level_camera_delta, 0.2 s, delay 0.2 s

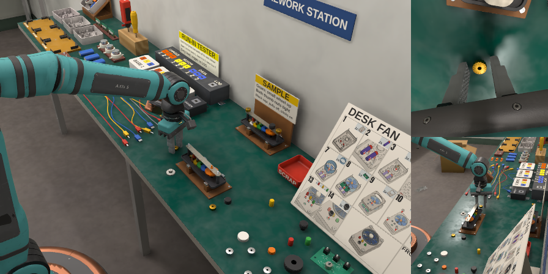R -102 824 1051, 0 100 0, -56 0 -83, 30. Camera 1639, 0 60 80, 100 0 0

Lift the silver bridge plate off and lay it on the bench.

R502479498500500500500
